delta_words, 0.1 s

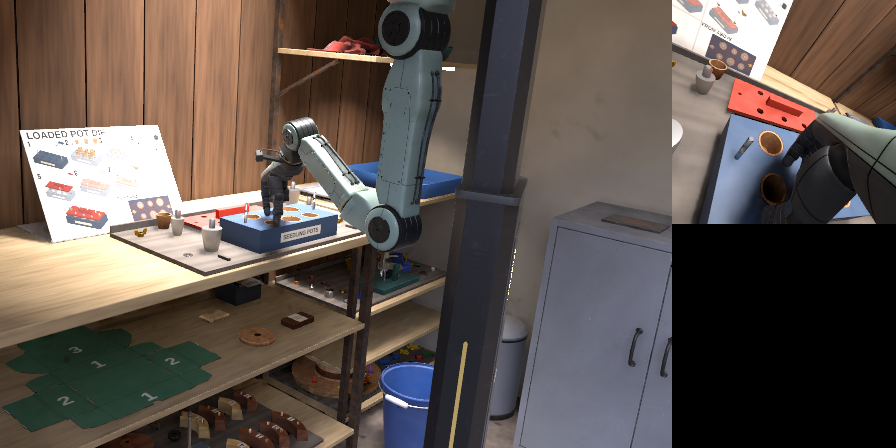R -135 430 1690, 0 100 0, -39 0 92, 38, tips 19 17 149, 20 95 150, 8 52 89, -13 48 79. Base. Camera 528, 2 25 97, 100 -8 0

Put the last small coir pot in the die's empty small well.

R left 7 up 23 away 2 tipaway 0 open 1t500499500i500501499m500500500r500500499 B500500500
